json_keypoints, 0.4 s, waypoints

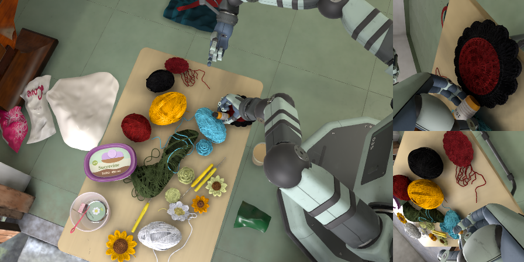R 608 -167 439, -7 98 16, 3 17 -99, 19, tips 13 17 105, 13 61 105, 5 37 62, -9 34 55. L 520 -53 327, 44 43 -79, -51 84 17, 30, tips 12 -18 104, 20 -60 105, 5 -61 105, -8 -34 56. Camera 456 366 1424, 11 -29 -95, -94 -35 0
{"right": {"points": [615.7, -285.0, 419.0, 607.4, -170.1, 457.9, 608.4, -163.6, 419.3], "thumb": [12.9, 16.9, 104.6], "index": [13.0, 60.6, 105.4], "middle": [5.1, 36.7, 62.3], "ring": [-8.6, 33.8, 55.4]}, "left": {"points": [467.2, -104.1, 422.0, 506.9, -31.6, 331.4, 532.5, -73.8, 322.7], "thumb": [12.5, -17.9, 104.2], "index": [19.9, -60.4, 105.3], "middle": [5.2, -60.7, 105.4], "ring": [-8.4, -33.6, 55.6]}}

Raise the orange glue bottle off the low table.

{"right": {"points": [615.7, -285.0, 419.0, 607.4, -170.0, 457.3, 608.4, -163.7, 419.7], "thumb": [12.9, 17.8, 104.3], "index": [13.2, 61.1, 105.6], "middle": [5.1, 36.7, 62.9], "ring": [-8.6, 33.8, 56.1]}, "left": {"points": [467.0, -104.3, 422.1, 508.5, -34.9, 330.9, 530.4, -71.1, 323.5], "thumb": [12.5, -22.8, 104.2], "index": [19.9, -55.4, 105.4], "middle": [5.2, -55.7, 105.4], "ring": [-8.4, -33.6, 56.3]}}
